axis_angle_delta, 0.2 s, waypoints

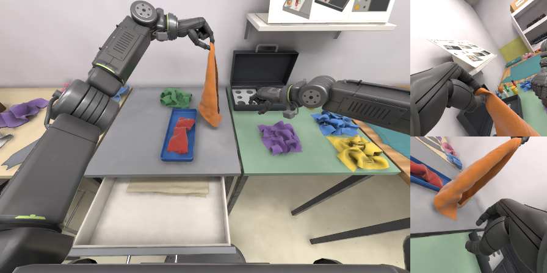R 582 -196 917, 30 16 -94, 66 68 32, 21, tips 13 16 104, 13 62 105, 5 36 63, -8 34 55, -18 33 50. L 672 -19 1102, 6 -66 -75, -32 70 -64, 0, tips 12 -34 103, 15 -44 103, 5 -38 53, -8 -36 47, -18 -35 43. Base. Head 0 49. Camera 133 -1 1267, 66 0 -75, 0 -100 0

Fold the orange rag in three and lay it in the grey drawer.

right position: 0.2 0.4 -0.4; rotation: 0.74 0.18 -0.65 11.6; gripper: 2.4; thumb: 0.0 -0.2 0.0; index: 0.0 0.2 0.0; middle: 0.0 0.0 0.1; ring: 0.0 0.0 0.0; little: 0.0 0.0 0.0
left position: 0.0 0.0 0.0; thumb: 0.2 -0.8 -0.3; index: 0.1 0.9 -0.4; middle: 0.0 0.0 0.0; ring: 0.0 0.0 0.0; little: 0.0 0.0 0.0
